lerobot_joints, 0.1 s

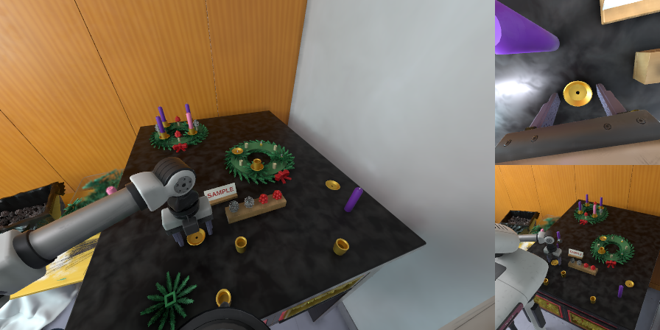R joints -78 101 76 139 72 91 -69, 541 33 16, 0 0 -100, 11 -99 0, 70. Torso joints 667. Base. Head -18 38. Camera 252 -27 471, 75 -25 -62, -31 -95 0
{"j1.pos": -78.1, "j2.pos": 101.3, "j3.pos": 75.9, "j4.pos": 139.2, "j5.pos": 71.9, "j6.pos": 90.7, "j7.pos": -68.9, "grip.pos": 63, "t1.pos": 666.6, "forward.pos": 0.0, "left.pos": 0.0, "turn_left.pos": 0.0, "pan.pos": -18.2, "tilt.pos": 38.1}

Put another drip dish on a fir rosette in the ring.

{"j1.pos": -78.1, "j2.pos": 101.3, "j3.pos": 75.9, "j4.pos": 139.2, "j5.pos": 72.0, "j6.pos": 90.6, "j7.pos": -68.9, "grip.pos": 43, "t1.pos": 666.6, "forward.pos": -0.1, "left.pos": 0.0, "turn_left.pos": 0.0, "pan.pos": -18.2, "tilt.pos": 38.1}
